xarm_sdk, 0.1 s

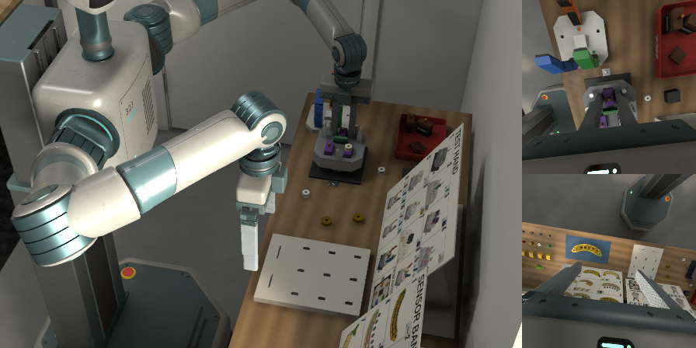R 484 -360 414, 0 0 -100, 0 100 0, 128. L 548 344 82, 0 0 -100, 100 0 0, 30. Base. Camera 702 -1270 1435, -17 71 -68, 98 22 -1
right.set_servo_cartesian([483.7, -359.8, 414.0, 180.0, -0.1, -180.0])
right.set_gripper_position(850)
left.set_servo_cartesian([548.2, 343.5, 82.4, -180.0, 0.1, 89.8])
left.set_gripper_position(200)
base.move(0.0, 0.0, 0.0)

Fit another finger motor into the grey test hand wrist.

right.set_servo_cartesian([483.6, -359.5, 414.3, 180.0, 0.0, -179.9])
left.set_servo_cartesian([547.3, 340.2, 117.7, -179.9, 0.1, 92.5])
